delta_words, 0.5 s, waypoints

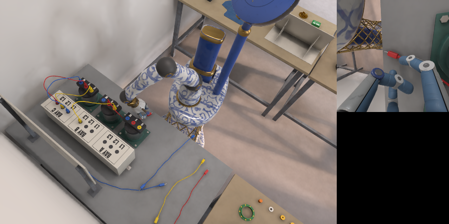R -23 1434 786, 42 89 14, -85 45 -29, 33, tips 0 28 102, 19 12 146, -20 12 147. Base. Camera 1488, 7 87 48, 100 -8 0

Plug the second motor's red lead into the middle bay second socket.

R right 2 near 5 ccw 10 tipleft 1 open 1t500500500i501501499m500500500 B500501500
